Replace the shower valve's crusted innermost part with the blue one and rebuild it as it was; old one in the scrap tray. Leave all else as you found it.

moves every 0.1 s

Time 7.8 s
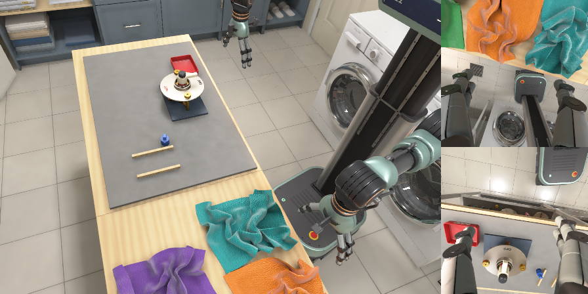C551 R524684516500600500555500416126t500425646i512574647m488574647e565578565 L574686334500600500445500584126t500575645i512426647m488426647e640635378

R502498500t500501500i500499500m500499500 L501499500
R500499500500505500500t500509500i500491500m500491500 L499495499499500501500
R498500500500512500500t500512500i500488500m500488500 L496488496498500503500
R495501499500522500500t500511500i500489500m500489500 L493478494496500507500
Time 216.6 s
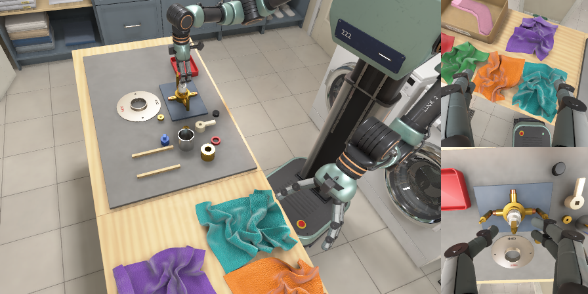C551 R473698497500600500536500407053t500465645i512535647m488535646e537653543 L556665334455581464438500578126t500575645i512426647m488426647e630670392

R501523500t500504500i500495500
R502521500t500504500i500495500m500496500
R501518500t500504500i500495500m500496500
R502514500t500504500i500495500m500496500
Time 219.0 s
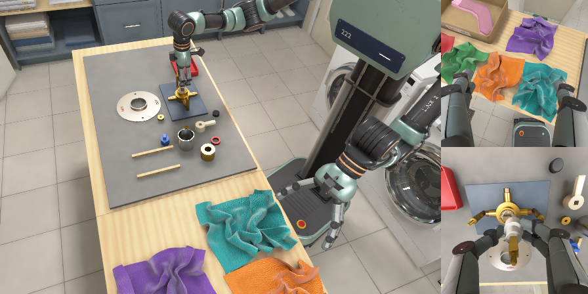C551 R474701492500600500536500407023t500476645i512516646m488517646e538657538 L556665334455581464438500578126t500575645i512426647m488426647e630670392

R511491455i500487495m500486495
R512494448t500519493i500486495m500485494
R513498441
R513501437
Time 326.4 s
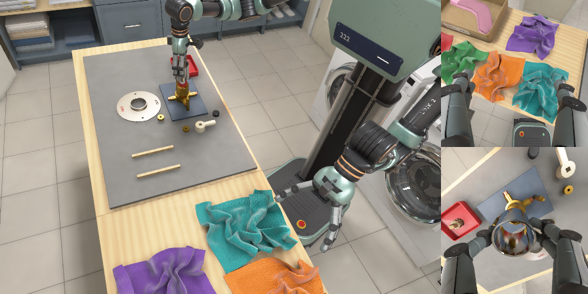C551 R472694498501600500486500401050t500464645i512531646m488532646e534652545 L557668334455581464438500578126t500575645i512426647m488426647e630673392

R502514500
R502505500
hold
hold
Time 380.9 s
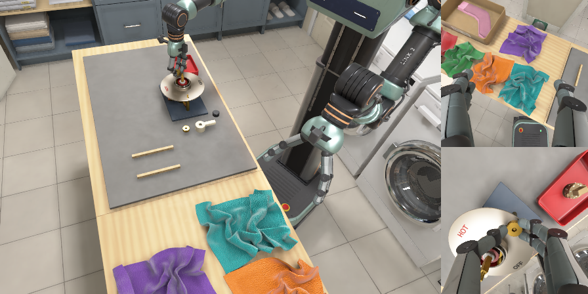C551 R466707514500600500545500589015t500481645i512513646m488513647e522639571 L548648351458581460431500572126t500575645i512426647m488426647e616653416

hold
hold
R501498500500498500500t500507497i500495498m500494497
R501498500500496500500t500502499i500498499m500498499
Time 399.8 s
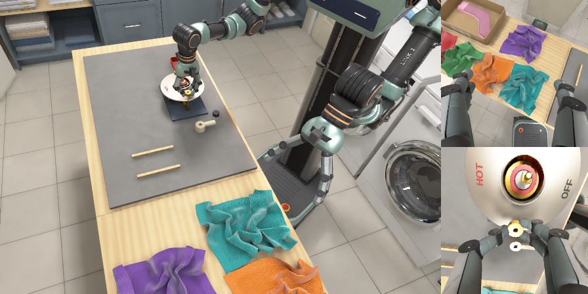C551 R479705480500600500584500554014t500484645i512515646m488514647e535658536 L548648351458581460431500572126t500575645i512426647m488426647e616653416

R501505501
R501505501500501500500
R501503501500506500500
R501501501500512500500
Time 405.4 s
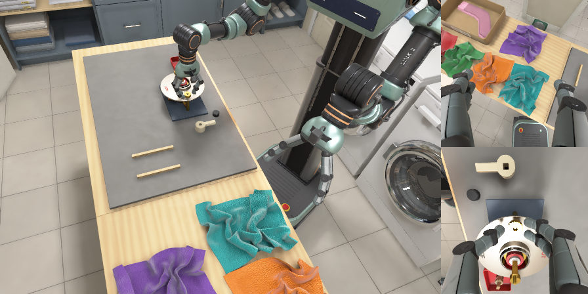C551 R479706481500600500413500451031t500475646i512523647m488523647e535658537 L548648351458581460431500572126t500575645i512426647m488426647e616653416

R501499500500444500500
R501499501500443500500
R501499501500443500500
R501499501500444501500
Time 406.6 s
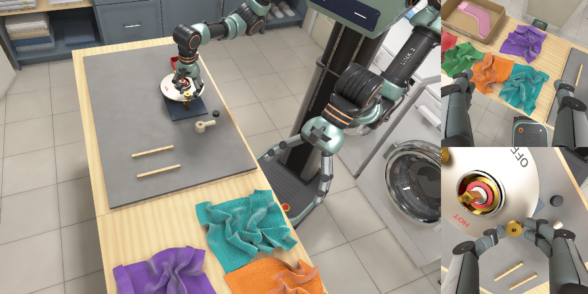C551 R479706481500600500598500478031t500475646i512523647m488523647e535658537 L548648351458581460431500572126t500575645i512426647m488426647e616653416

R501500500500444501500
R501500500500444501500
R501500501500448500500
R501499501500467500500
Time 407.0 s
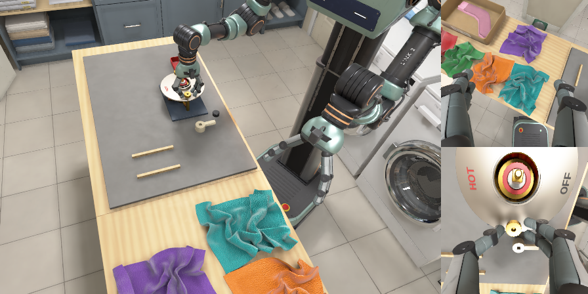C551 R480706481500600500590500544031t500475646i512523647m488523647e536659537 L548648351458581460431500572126t500575645i512426647m488426647e616653416

R501499501500486500500
R501499500
hold
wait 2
Rt500505500i500495500m500495500
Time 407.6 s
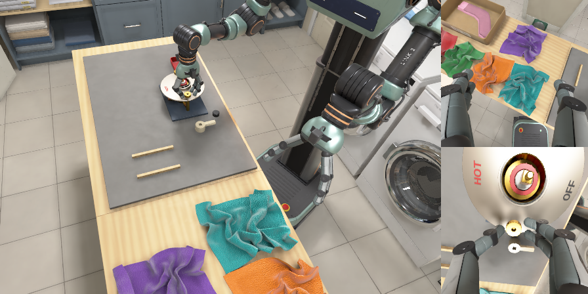C551 R479706481500600500583500555031t500475646i512523647m488523647e535659537 L548648351458581460431500572126t500575645i512426647m488426647e616653416

R501499501500501500500
Rt500505500i500495500m500495500
R500499501500502500500t500500499i500495500m500494500
R501499501500503500500i500495500m500494500
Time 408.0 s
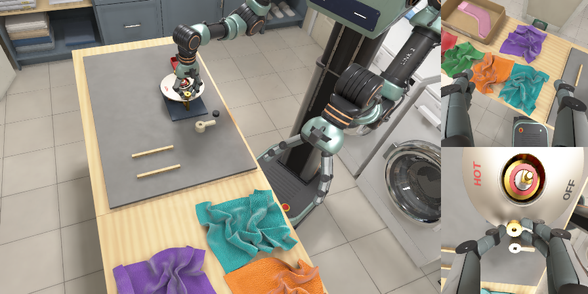C551 R479706481500600500584500554022t500479646i512518647m488518647e535658537 L548648351458582460431500572126t500575645i512426647m488426647e616653416

R501499501500505500500i500495500m500494500
R501499500500510501500i500495500m500499500
R501499500500519501500t500499500i500495500
R501499500500534500500i500499500m500497499
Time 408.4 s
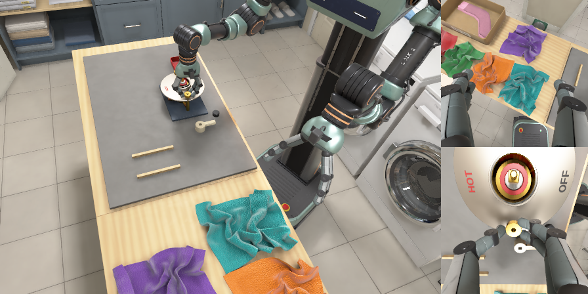C551 R479706481500600500592500540020t500477645i512513647m488515647e536659537 L548648351458581460431500572126t500575645i512426647m488426647e616653416

R500499500500548500500t500505499i500496498m500493498
R500499500500555500500t500510497i500493496m500490496
R501499500500556500500t500513496i500490496m500488496
R500499500500557500500t500513496i500490496m500487495
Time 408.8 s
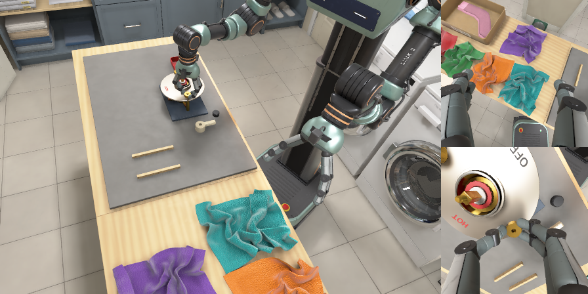C551 R480707481500600500592500460015t500480645i512512646m488513647e536659536 L548648351458582460431500572126t500575645i512426647m488426647e616653416

R500498500500556501500t500513495i500490496m500487495
R500498501500557501500t500513495
R500499501500556500500i500489496
R500499501499557500500
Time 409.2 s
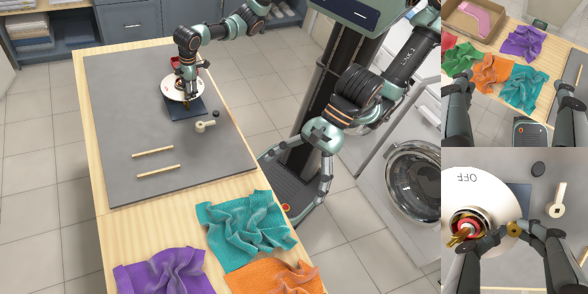C551 R479707481500600500535500406015t500480645i512512646m488513647e536659536 L548648351458581460431500572126t500575645i512426647m488426647e616653416

R500498501500558500500
R501498501500557500500
R501499502500556500500
R501499502500557500500
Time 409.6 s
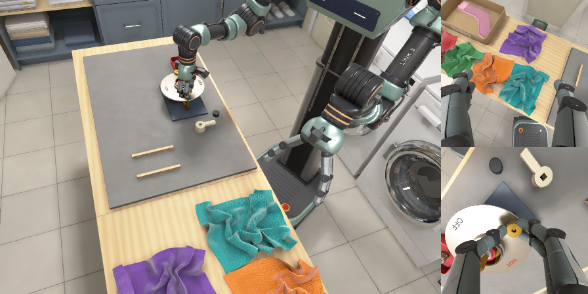C551 R479707480500600500456500410015t500480644i512512646m488513647e536659537 L548648351458582460431500572126t500575645i512426647m488426647e616653416

R501498502500556500500
R501498502500557500500
R502499502500557500500
R502499502500557500500
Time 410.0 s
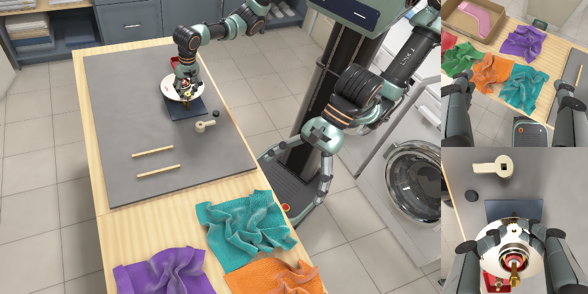C551 R479707480500600500405499470015t500480644i512512646m488513647e535659537 L548648351458582460431500572126t500575645i512426647m488426647e616653416

R502499502500556500500
R502498502500556500500
R503498502500557499500
R503499501500556499500
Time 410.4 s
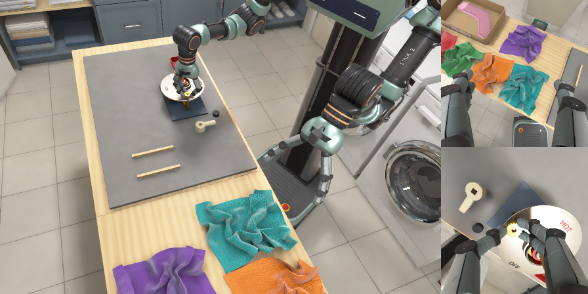C551 R479707481500600500412500548015t500480644i512512646m488513647e535659537 L548648351458582460431500572126t500575645i512426647m488426647e616653416

R503499501500556500500
R503498501500556500500
R503499501500557500500
R503499501500556499500
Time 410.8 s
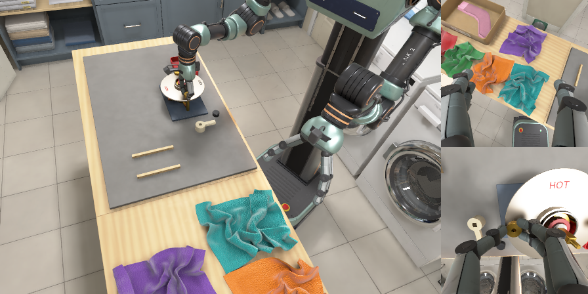C551 R479707481499600500473500596015t500480645i512511646m488513647e536659537 L548648351458582460431500572126t500575645i512426647m488426647e616653416

R503498500500556500500
R503498500500557500500
R503499500499553500500
R502499500499534500500
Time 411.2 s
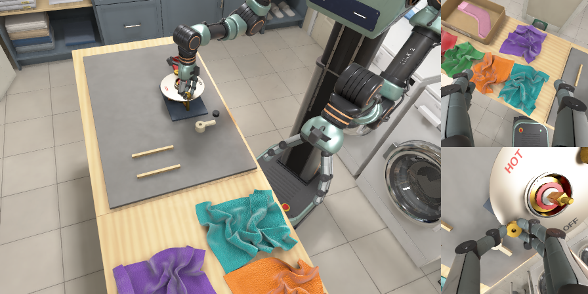C551 R479707481500600500540500591015t500480645i512511646m488513647e536659537 L548648351458582460431500572126t500575645i512426647m488426647e616653416

R502498500500514500500
hold
hold
R502498499500499500500t500510496i500492496m500490496
R502498499500496500500t500503499i500497499m500497499
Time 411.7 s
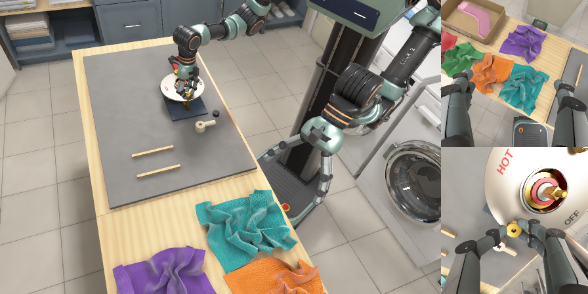C551 R479707481500600501551500586015t500480645i512511646m488513647e536659536 L548648351458582460431500572126t500575645i512426647m488426647e616653416

R502498499499487500500t500499500i500501500m500501500
R502498499499476500500t500498500i500502500m500502500
R501498500500462500500t500497500i500503500m500503500
R501498500500450500500t500496500i500503500m500504500
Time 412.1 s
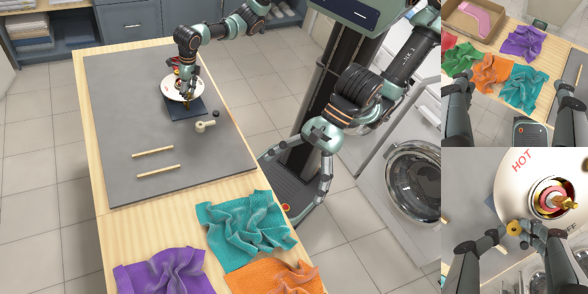C551 R479706481500600500522500598020t500478645i512515647m488515647e536659537 L548648351458581460431500572126t500575645i512426647m488426647e616653416

R501498500500444500500t500495500i500509499m500510499
R501498501500445500500i500510499
R501498501500443500500t500500501m500506500
R501498501500443500500i500503500
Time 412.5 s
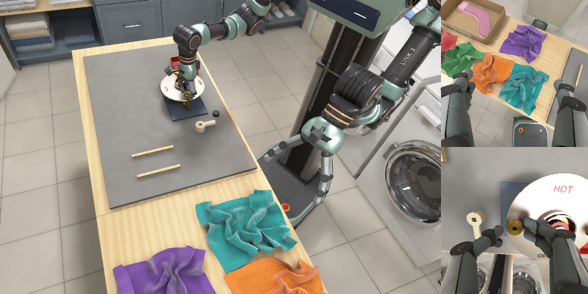C551 R479706481500600500454500589032t500473645i512523646m488523646e535658537 L548648351458582460431500572126t500575645i512426647m488426647e616653416

R501499500500444500500t500502501i500499501m500500501
R501499500500444500500
R501499501500444500500t500501500m500499500
R501499501500444500500i500499500
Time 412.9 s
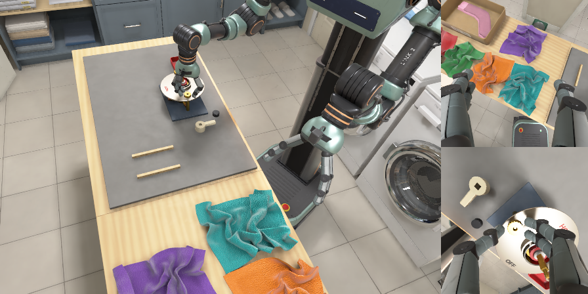C551 R479706481500600500402500520031t500475646i512524647m488524647e535658537 L548648351458581460431500572126t500575645i512426647m488426647e616653416

R501499501500443500500
R501499500500443500500
R500499500500444500500
R500499500500444500500
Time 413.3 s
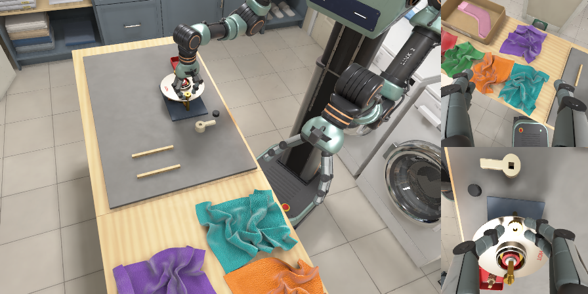C551 R479706481500600500419500442031t500476646i512523647m488523647e535658536 L548648351458581460431500572126t500575645i512426647m488426647e616653416

R501499501500444500500
R501499501500444500500
R501499501500445500500
R501499500500445500500
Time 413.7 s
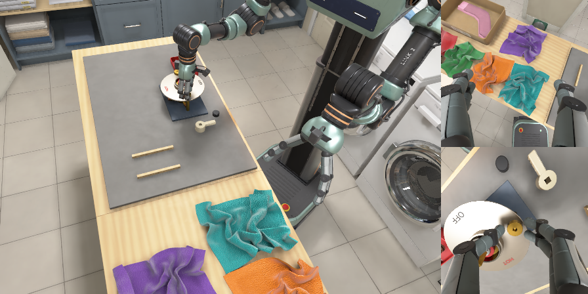C551 R479706481500600500484500401031t500476646i512523647m488523647e535658537 L548648351458581460431500572126t500575645i512426647m488426647e616653416

R501499500500443500500
R501499500500444500500
R501499501500444500500
R501499501500444500500
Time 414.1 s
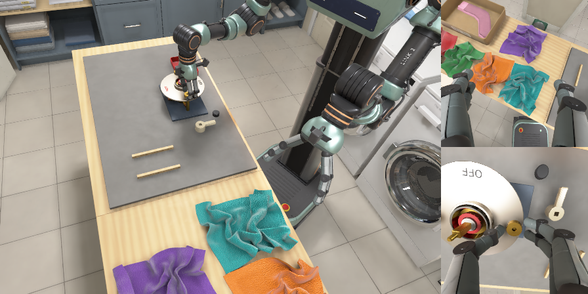C551 R479706481500600500560500420031t500476646i512523647m488523647e535658536 L548648351458581460431500572126t500575645i512426647m488426647e616653416

R501499501500444500500
R501500500500444500500
R501500500500443500500
R501500500500443500500
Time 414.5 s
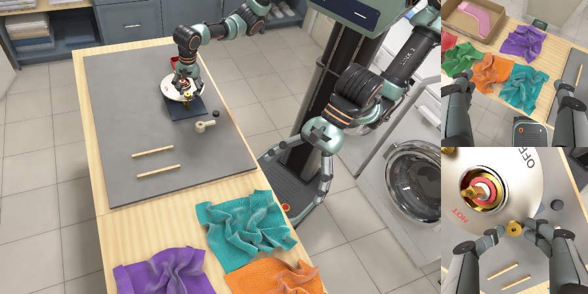C551 R479706481500600500599500488031t500476646i512523647m488523647e535659536 L548648351458581460431500572126t500575645i512426647m488426647e616653416

R501500501500444500500
R501500501500447500500
R501499501500465500500
hold
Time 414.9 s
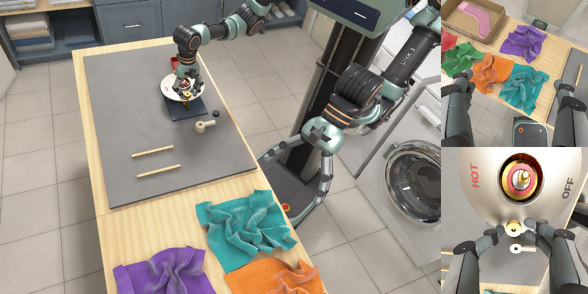C551 R479707481500600500584500554031t500476646i512523647m488523647e535659536 L548648351458581460431500572126t500575645i512426647m488426647e616653416

hold
hold
Rt500506500i500494500m500495500
hold
R501499500500501500500t500506500i500494500m500495500
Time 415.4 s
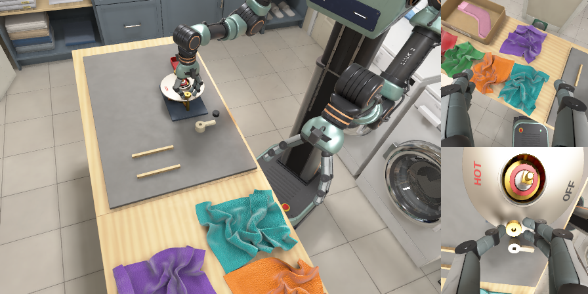C551 R479707481500600500583500555024t500479646i512520647m488520647e535659536 L548648351458581460431500572126t500575645i512426647m488426647e616653416

R501499500500502500500t500500499i500494500m500495500
R501500500500503500500i500494500m500495500
R501499501499505500500i500494500m500495500
R501499500499511501500i500499500m500495500
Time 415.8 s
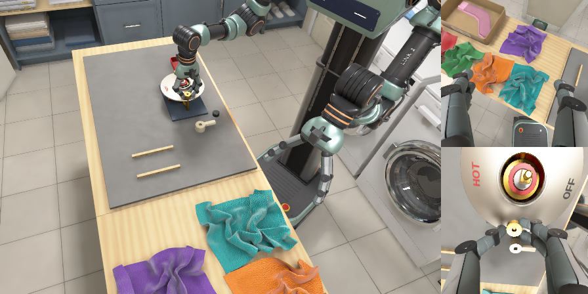C551 R479707481500600500586500551020t500478645i512514647m488516647e535658537 L548648351458581460431500572126t500575645i512426647m488426647e616653416

R501499500500519501500t500501500i500498499m500499499
R501499500500534500500t500507498i500494497m500495497
R500499500500548500500t500513496i500489496m500491496
R500499500500555500500t500514495i500489495m500490496
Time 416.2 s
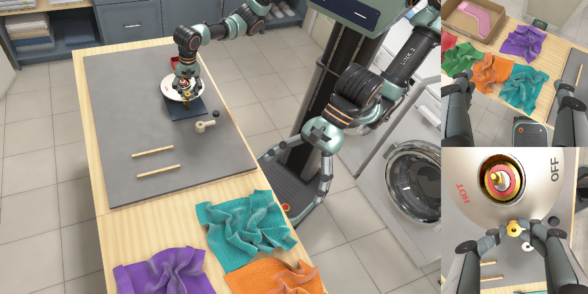C551 R479707481500600500600500509016t500480645i512513647m488513646e536659537 L548648351458582460431500572126t500575645i512426647m488426647e616653416

R501499500500557500500t500510497i500491497m500493498
R501499500500557500500i500490497m500493498
R501499500500556500500t500511496i500490496m500492497
R501499501500557500500
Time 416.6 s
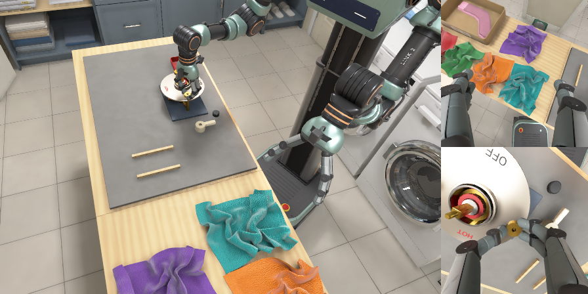C551 R479707481500600500575500434015t500481645i512513647m488513646e536659536 L548648351458581460431500572126t500575645i512426647m488426647e616653416

R501499501499556500500
R501499501500556500500t500512495i500490496
R501499501500557500500m500491497
R501499501500556500500t500513495i500489496
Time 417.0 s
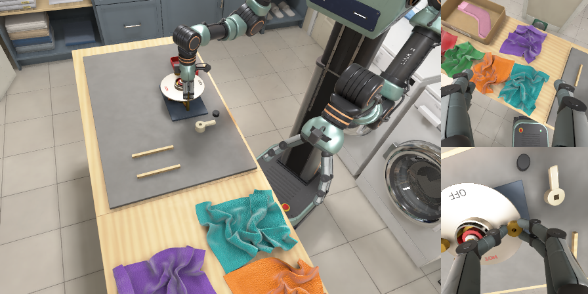C551 R479707481500600500515500401015t500481645i512513647m488513646e535659536 L548648351458581460431500572126t500575645i512426647m488426647e616653416

R501499501500557500500
R501499501500557500500t500513495i500488495m500490496
R501499501500557500500t500514495
R502499501500557500500
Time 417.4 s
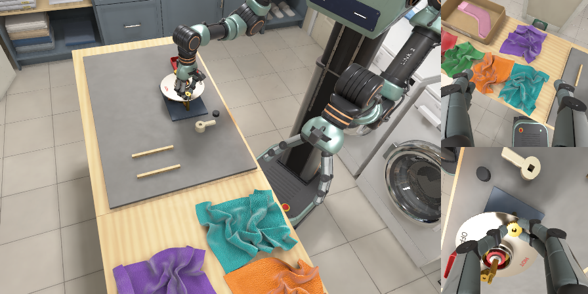C551 R479707481500600500431500427015t500481645i512513647m488513646e535659536 L548648351458582460431500572126t500575645i512426647m488426647e616653416

R502499501500557500500
R502499501500556500500
R502499500500556500500
R502499500500557500500
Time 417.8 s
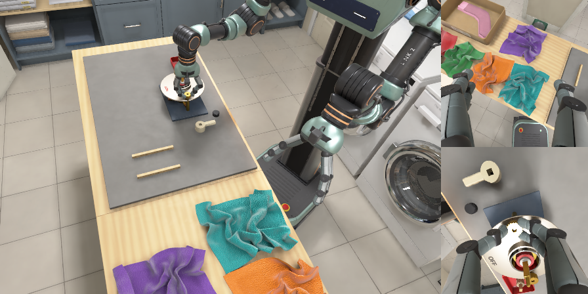C551 R479707481500600500400500499015t500481645i512513647m488513646e536659536 L548648351458582460431500572126t500575645i512426647m488426647e616653416

R502499500500557500500
R502499500500557500500
R502499500500556500500
R502499500500557500500
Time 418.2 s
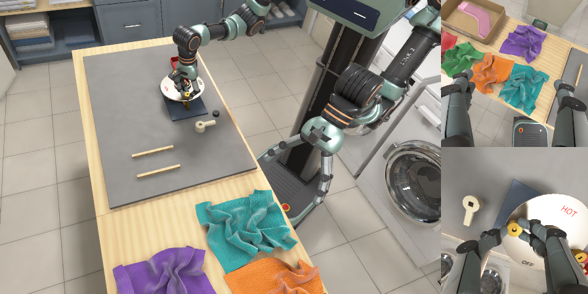C551 R479707481500600500423500564015t500482645i512513647m488513646e536659536 L548648351458582460431500572126t500575645i512426647m488426647e616653416

R502499500499556500500
R502499500499557500500
R502499500500558500500
R502499500500557500500
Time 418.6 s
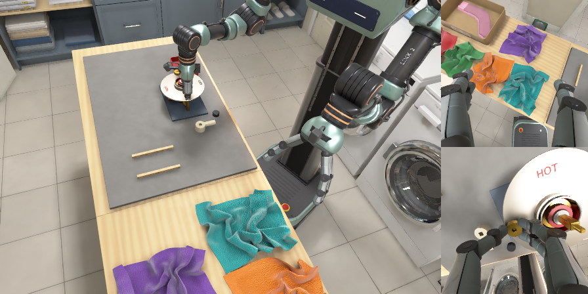C551 R479707481500600500503500600015t500481645i512513647m488513646e536659537 L548648351458581460431500572126t500575645i512426647m488426647e616653416

R501499500500553500500
R501499500500534500500
R501499500500514500500
hold
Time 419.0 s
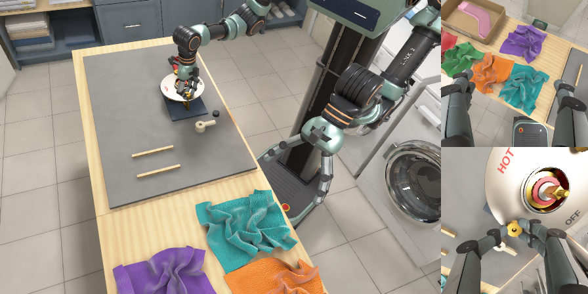C551 R479707481500600500551500586015t500481645i512513647m488513646e535659536 L548648351458581460431500572126t500575645i512426647m488426647e616653416

hold
R501499500500499500500t500510496i500490496m500493498
R501499500500496500500t500504499i500497499m500497499
R501498500500487500500t500499500i500501500m500501500
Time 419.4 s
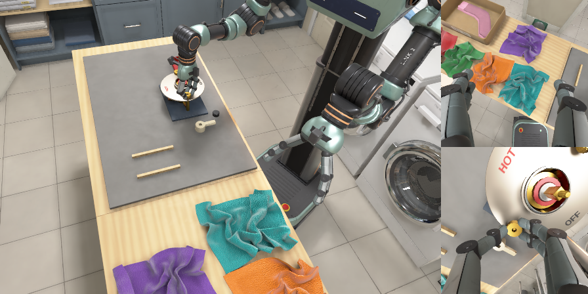C551 R479707481500600500550500587015t500481645i512513647m488513646e535659536 L548648351458581460431500572126t500575645i512426647m488426647e616653416

R501498500500476500500t500498500i500502500m500502500
R501498500500462501500t500497500i500503500m500503500
R501498500500450501500t500496500i500503500m500504500
R501498501500445500500t500495500i500509499m500508500
